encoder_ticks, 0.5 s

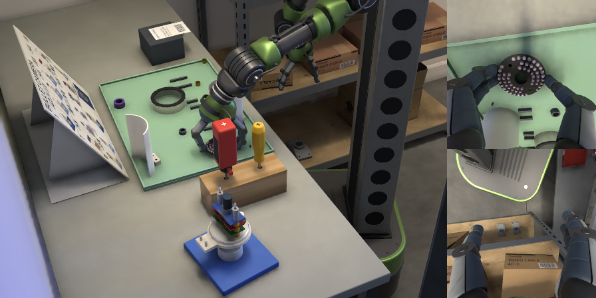R joints 20 -11 38 -22 -58 -30, 115 -246 655, 6 15 -99, 91 40 12, 126, tips 0 -75 146, 12 74 147, -12 74 147. L joints 34 -16 95 21 -45 146, 368 379 885, -1 0 -100, 99 17 -1, 73, tips 0 45 144, 12 -44 145, -12 -45 146. Torso joints 839. Base. Camera 298 1639 1902, 4 -77 -63, -100 -1 -4
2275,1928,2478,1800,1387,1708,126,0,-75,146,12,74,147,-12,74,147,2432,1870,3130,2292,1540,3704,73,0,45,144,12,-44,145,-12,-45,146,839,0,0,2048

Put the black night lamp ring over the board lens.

2274,1928,2478,1800,1387,1709,126,0,-75,146,12,74,147,-12,74,147,2455,1927,3189,2317,1396,3650,58,0,38,143,12,-38,144,-12,-39,146,839,0,0,2048
